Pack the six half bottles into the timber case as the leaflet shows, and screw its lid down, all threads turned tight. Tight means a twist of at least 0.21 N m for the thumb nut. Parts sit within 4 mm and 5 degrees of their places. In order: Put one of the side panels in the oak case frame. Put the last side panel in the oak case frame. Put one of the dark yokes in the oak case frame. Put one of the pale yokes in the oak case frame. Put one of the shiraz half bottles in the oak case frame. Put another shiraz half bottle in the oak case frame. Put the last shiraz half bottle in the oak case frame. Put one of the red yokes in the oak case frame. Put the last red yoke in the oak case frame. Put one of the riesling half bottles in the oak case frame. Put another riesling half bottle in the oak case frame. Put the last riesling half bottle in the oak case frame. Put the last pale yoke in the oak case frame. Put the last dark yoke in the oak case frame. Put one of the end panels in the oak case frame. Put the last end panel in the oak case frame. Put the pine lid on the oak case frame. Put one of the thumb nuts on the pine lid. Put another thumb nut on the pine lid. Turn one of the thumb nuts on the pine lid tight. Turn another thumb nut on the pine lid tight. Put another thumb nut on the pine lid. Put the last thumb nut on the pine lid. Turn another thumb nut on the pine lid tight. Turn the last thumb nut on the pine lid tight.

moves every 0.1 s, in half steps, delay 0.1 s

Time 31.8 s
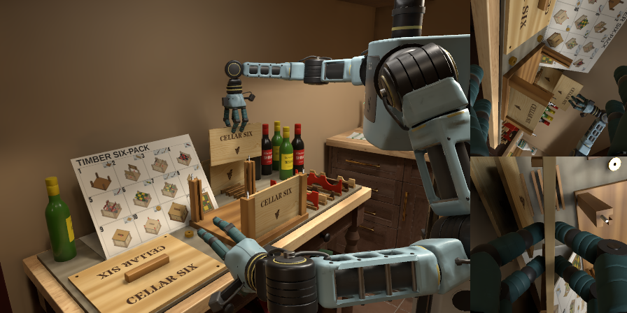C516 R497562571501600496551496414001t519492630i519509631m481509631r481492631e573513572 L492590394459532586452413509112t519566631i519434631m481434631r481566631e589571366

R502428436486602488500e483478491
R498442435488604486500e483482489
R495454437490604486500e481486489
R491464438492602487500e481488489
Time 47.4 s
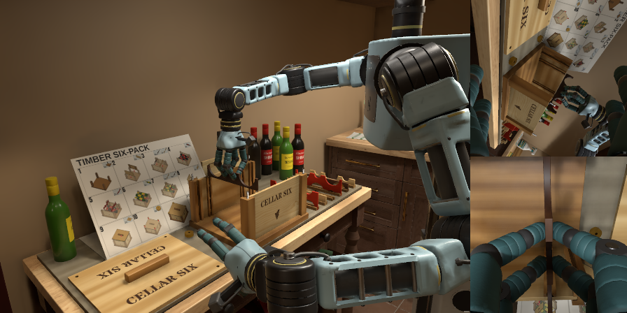C516 R493583494498600499430498429000t519493630i519508631m481508631r481493631e548519548 L492590393459532586452413509112t519566631i519434631m481434631r481566631e589571366

R502512502
R502512500
R502512500
hold
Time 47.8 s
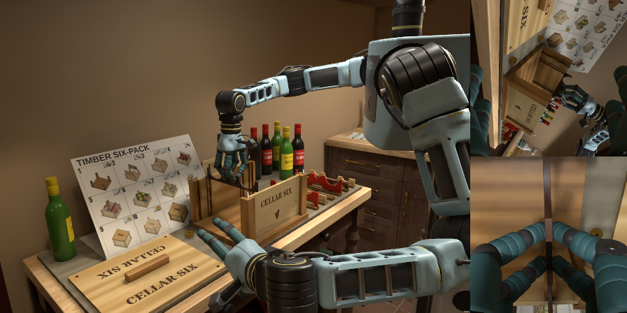C516 R493585494497600499430497429000t519493630i519508631m481508631r481493631e548520548 L492590393459532586452413509112t519566631i519434631m481434631r481566631e589571366

hold
hold
hold
R504518501
R504540501
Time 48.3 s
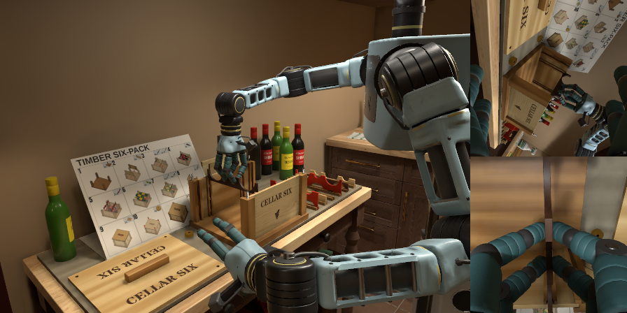C516 R493586494497600499430497429000t519493630i519508631m481508631r481493631e548521548 L492590393459532586452413509112t519566631i519434631m481434631r481566631e589571366

R504568501e501526492
R502586502e500530488
R504598503
R502602502
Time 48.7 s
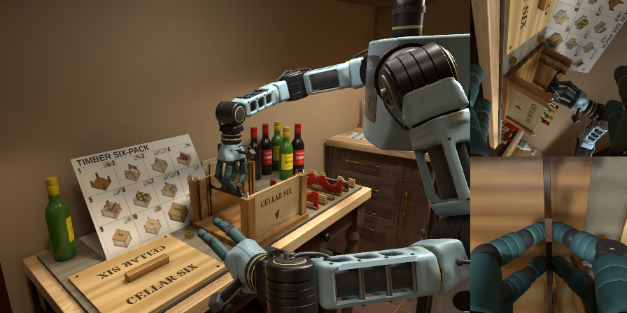C516 R493594494498600499430498429000t519492630i519508631m481508631r481493631e548524547 L492590393459532586452413509112t519566631i519434631m481434631r481566631e589571366

R504602501
R504596503
R504580501
R502562502
